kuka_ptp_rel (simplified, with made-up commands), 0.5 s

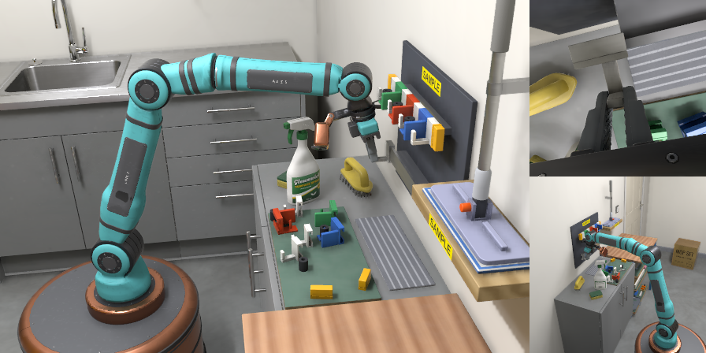R joints 16 15 79 3 73 166, 834 -210 992, 23 -1 -97, -4 -100 1, 13. Base. Camera 385 -1684 1730, 9 88 -46, 99 -12 -5

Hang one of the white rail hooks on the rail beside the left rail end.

PTP_REL {A1 0.74, A2 0.34, A3 -0.47, A4 0.17, A5 0.17, A6 -0.77}
GRIP(0.0)
